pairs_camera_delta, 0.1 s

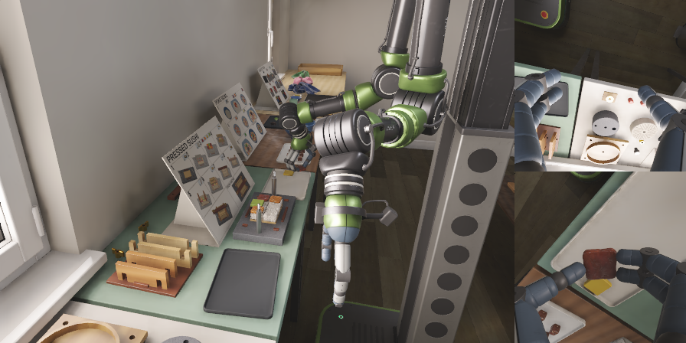R 166 -8 1440, -1 91 41, -79 24 -56, 32, tips 0 -25 129, 12 25 130, -12 24 130. L 133 173 630, 0 91 41, -9 41 -91, 92, tips 0 55 145, 12 -54 147, -12 -54 146. Base. Camera 1428, 0 -91 -41

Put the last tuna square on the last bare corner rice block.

R: position x=-24 y=-4 z=-70 rotation rx=-2.2 ry=+20.2 rz=+16.0 grip=-15 thumb thumb_x=+0 thumb_y=+5 thumb_z=-2 index index_x=+0 index_y=-5 index_z=-2 middle middle_x=+0 middle_y=-4 middle_z=-1 | L: position x=-1 y=+0 z=+0 grip=+1 thumb thumb_x=+0 thumb_y=+0 thumb_z=+0 index index_x=+0 index_y=+0 index_z=+0 middle middle_x=+0 middle_y=+0 middle_z=+0 | base forward=+0 left=+0 turn_left=+0.0
